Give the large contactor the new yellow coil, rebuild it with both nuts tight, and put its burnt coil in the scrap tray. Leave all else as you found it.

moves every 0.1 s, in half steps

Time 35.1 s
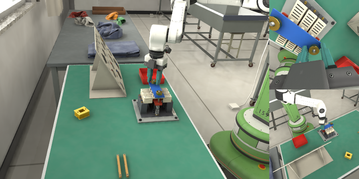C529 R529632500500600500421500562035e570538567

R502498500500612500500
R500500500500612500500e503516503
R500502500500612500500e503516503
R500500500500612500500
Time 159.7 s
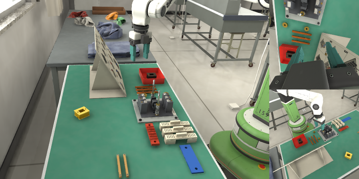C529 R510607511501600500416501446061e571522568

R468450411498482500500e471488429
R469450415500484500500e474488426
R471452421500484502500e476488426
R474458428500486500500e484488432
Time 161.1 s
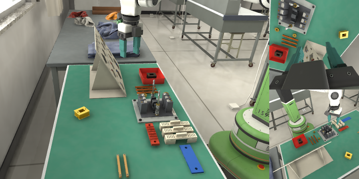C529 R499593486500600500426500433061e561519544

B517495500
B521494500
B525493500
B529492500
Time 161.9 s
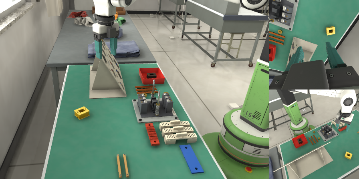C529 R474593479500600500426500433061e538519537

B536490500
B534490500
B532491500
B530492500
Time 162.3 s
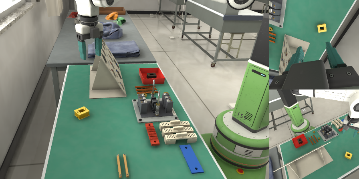C529 R459593475500600500425500433061e522519533

B527492500
B524493500
B519495500
B514496500
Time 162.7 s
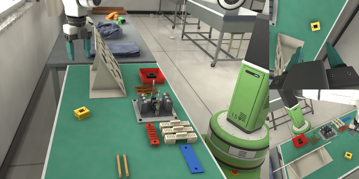C529 R449593472500600500426500433061e512519531

B510497500
hold
hold
hold
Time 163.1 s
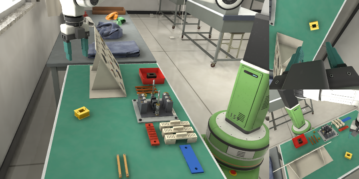C529 R447593472500600500426500433061e509519530

hold
hold
hold
R500526500
R500556500
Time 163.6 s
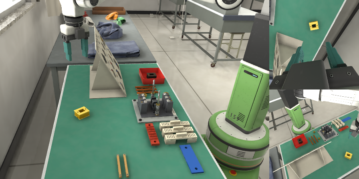C529 R447595472500600500426500433061e509520530

R500584500e494546493
R500598500e496552491
R500606500
R500608498
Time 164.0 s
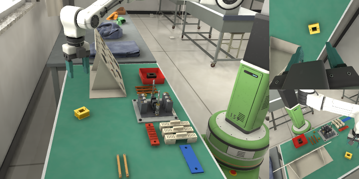C529 R447615472501600500425501433061e508532528

R500606498e502564481
R500604500e503560477
R500598500e507560478
R500590498e508558473
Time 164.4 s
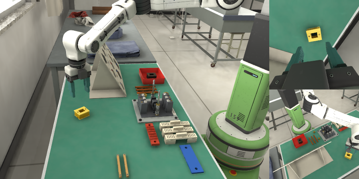C529 R447637472501600500426501433061e508546523

R500568500500498502500e507544480
R500544500e507528488
R500522500e502514491
hold
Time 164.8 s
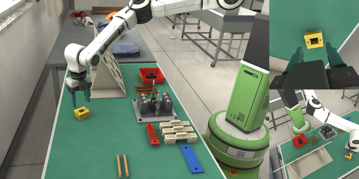C529 R447648472500600500426500433061e509553519

hold
hold
hold
R500514500
R500528502
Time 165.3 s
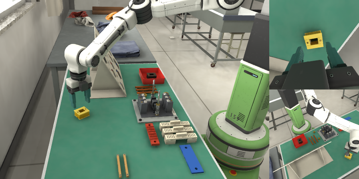C529 R447649472500600500426500433061e510553518

R500538500
R498536500
R500532500
R500522502
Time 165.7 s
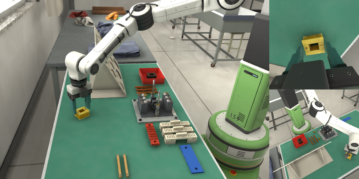C529 R447657472500600500426500433061e511559514

R500512502
hold
hold
R500498500500500500460
R500500500500500500460
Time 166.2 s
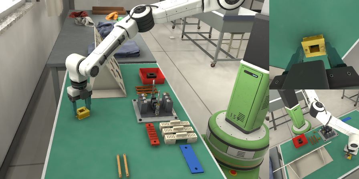C529 R447658472500600500426500433061e511560514

R500500500500502500460
R500500500500500500460
R500498500500500500490
R500498500500500500490
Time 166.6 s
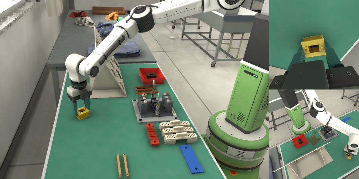C529 R447659472500600500426500433054e511560514

R500498500500500500490
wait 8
R500496500
hold
hold
hold
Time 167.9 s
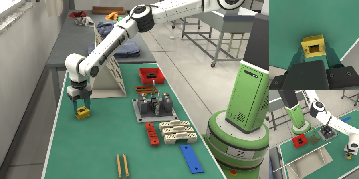C529 R447658472500600500426500433054e511560514

R500474500e495476514
R504446501498502500500e485456532
R511426503500508500500
R525422502500514500500
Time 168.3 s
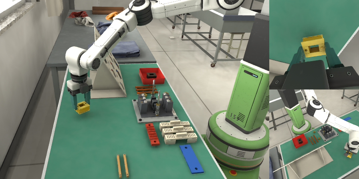C529 R448649472500600500424500435054e510553520

R542418502500522500500
R559420506500530498500e500434568
R576424507500538498500e507434570
R586428506500544498500e512438569
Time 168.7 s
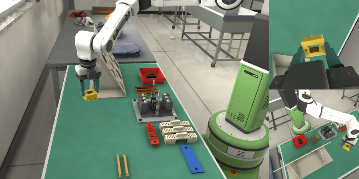C529 R460633473499600500412499452054e510539534

R586432506500546498500e512440557
R578440506500542498500
R559454504500532498500
R540468503500522498500
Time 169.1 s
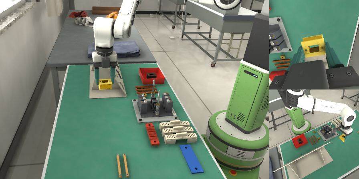C529 R475620474499600500402499479054e513528545

R521484501500512498500
hold
hold
hold
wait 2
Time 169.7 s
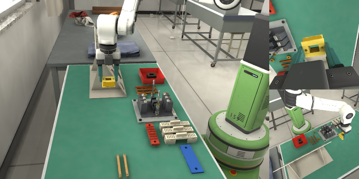C529 R478618474500600500401500485054e513527546

B497501500
B488503500
B476507500
B464511500
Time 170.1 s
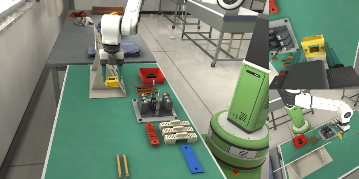C529 R483618476500600500401500485054e519527548

B454513500
B448515500
B444516500
B443516500
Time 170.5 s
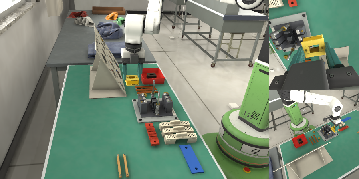C529 R506618482500600500401500485054e541527554

B445516500
B451514500
B460511500
B471508500
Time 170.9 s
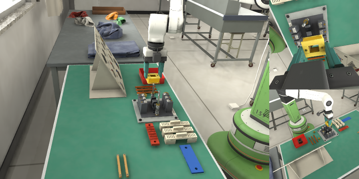C529 R528618487500600500401500485054e563527559

B484505500
hold
hold
hold
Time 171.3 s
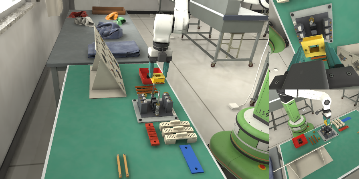C529 R532618488500600500401500485054e567527560

hold
hold
R500518500 B500500500
R500540500
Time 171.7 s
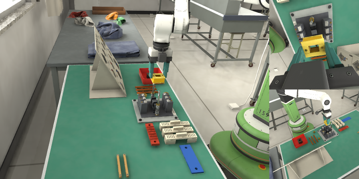C529 R532620488500600500401500485054e567528560

R500564498
R497576497e497548486
R498576499e496546482
R498564500e499542488
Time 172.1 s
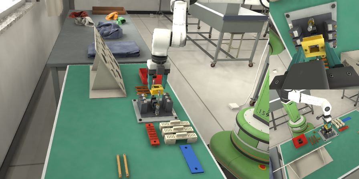C529 R531635488500600500401500485054e566538557

R500548500e500534492
R500530498e501520494
R502516500
hold
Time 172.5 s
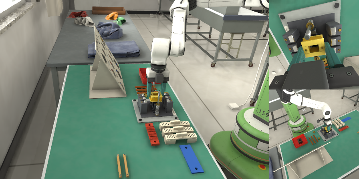C529 R531643488500600500401500485054e566543555

hold
hold
hold
R500502500
R498506499
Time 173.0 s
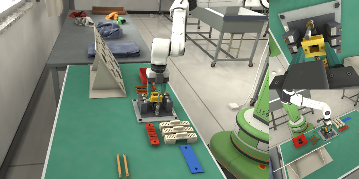C529 R531643488500600500401500485054e566544556

R500510498
R500510500
R500510500
R500510500
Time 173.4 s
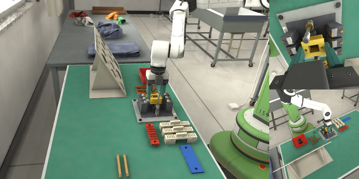C529 R531646488500600500401500485054e566545555

R500510500
R500510500
R500510500
R500510500
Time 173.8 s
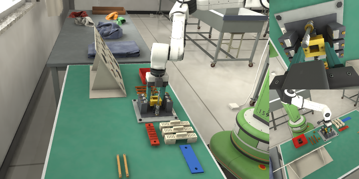C529 R531648488500600500401500485054e566547554

R500510500
R500510500
R500510500
R500508500
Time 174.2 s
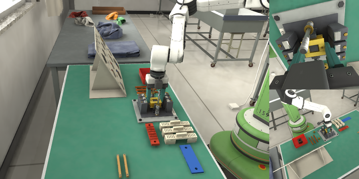C529 R531651488500600500401500485054e567549554

R500508500
R500508500
R500506500
R500498500
hold
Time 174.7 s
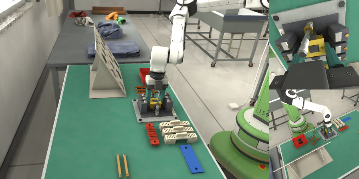C529 R531651488500600500401500485054e567550553

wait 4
R500500500500500500514
R500500500500500500507
hold
hold
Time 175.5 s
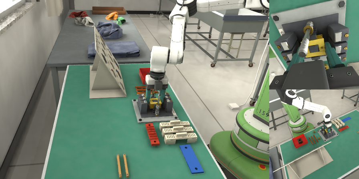C529 R531651488500600500401500485061e567550554

hold
hold
R502488500
R502464500
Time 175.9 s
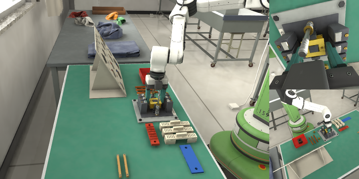C529 R531651488500600500401500485061e567550554

R500442500
R499432496
R499428488e494454501
R498426474500500500500e491450490
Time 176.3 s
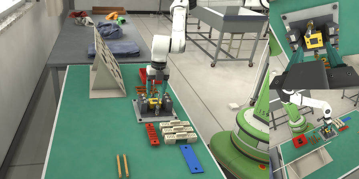C529 R531637487500600500401500485061e566541556

R496430456500500500483
R494442433
R492460414500500500500
R490482399e483498412
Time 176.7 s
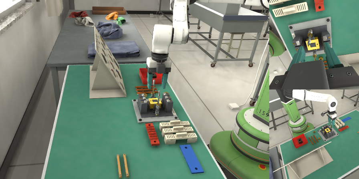C529 R529625473500600500401500485048e563535547

R488500392
R487510388
R491528393
R492552405
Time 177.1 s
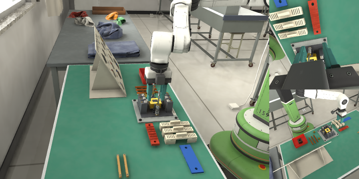C529 R527627450500600500401500485044e561540524

R492572426e515552410
R493586452e518554428
R494580477
R498562492
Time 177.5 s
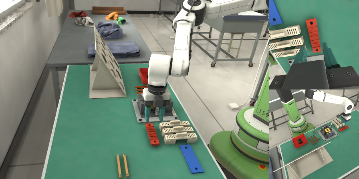C529 R526644439501600500401501485044e565552508

R500538498
R500518500
hold
hold
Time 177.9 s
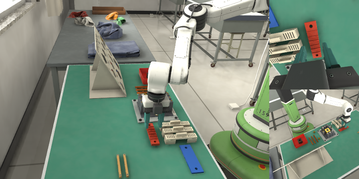C529 R526649438500600500401500485044e566555506

R500500502
hold
hold
R500500502
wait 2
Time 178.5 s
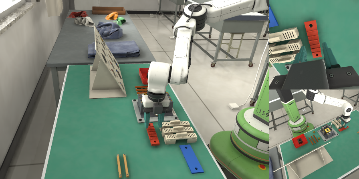C529 R526649439500600500401500485044e566555507

hold
R500516500
R500532500
R502540500
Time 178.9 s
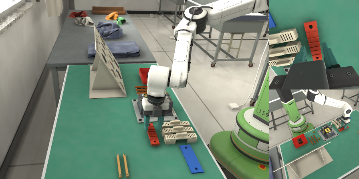C529 R526654439500600500401500485044e567558505

R500538500
R500534500
R500526500e509510487
R500514500
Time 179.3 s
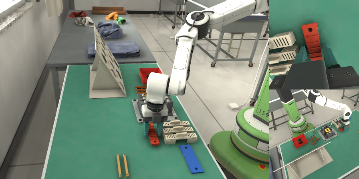C529 R526661439500600500401500485044e569562502

hold
hold
R500498500500500500460
R500498500500500500460
R500498500500500500460
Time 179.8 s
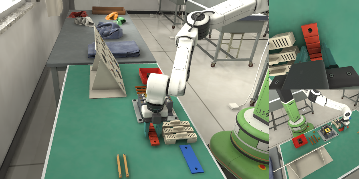C529 R526661439500600500401500485035e570562502

R500498500500500500461
hold
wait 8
R500498498
hold
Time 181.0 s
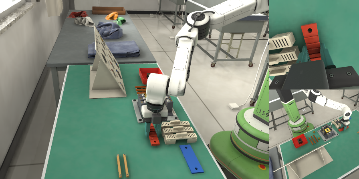C529 R526661439500600500401500485032e570562501

hold
hold
R500474502
R501450504
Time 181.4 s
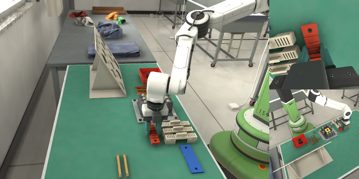C529 R526657439500600500401500485032e569561502

R500432510
R504428516e478450544
R504422526500500500500e475444551
R505424538e477444559
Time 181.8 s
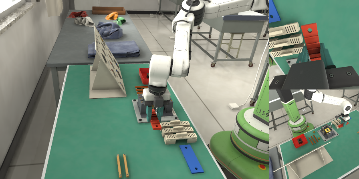C529 R526642443499600500401499485032e564551512

R507430554e482448572
R508432568e487450583
R511440582e494452594
R512448594e499458597
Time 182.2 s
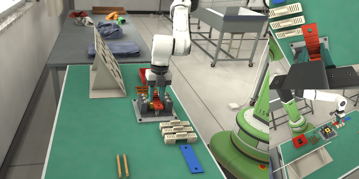C529 R528628458499600500401499485032e561540529

R511452598e505460598
R513456598e514462600
R512460594e518462590
R510468586e521464577
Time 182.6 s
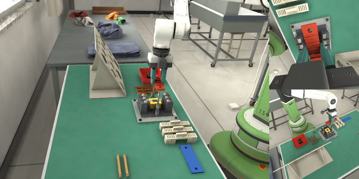C529 R531620478499600500401499485032e564532550

R508498566
R504524544
R503536522
R502536510
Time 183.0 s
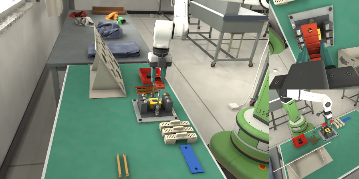C529 R532625486500600500401500485032e566532558

R500520502
R500506500
hold
hold
R500500500
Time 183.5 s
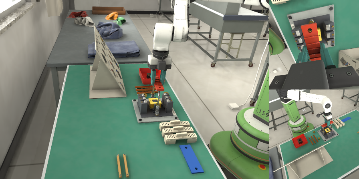C529 R532627486500600500401499485032e566534558

R499504502
R499508502
R500510502
R502510500
